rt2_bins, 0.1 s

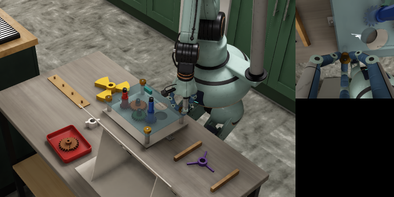R 254 171 68, -1 0 -100, -58 -82 1, 20, tips 0 -18 146, 16 10 146, -16 8 146. Base. Camera 1171 1030 1115, -51 -59 -63, -77 64 2

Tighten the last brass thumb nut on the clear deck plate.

0 128 128 128 128 128 128 216 128 125 128 132 130 129 125 130 129 128 128 128
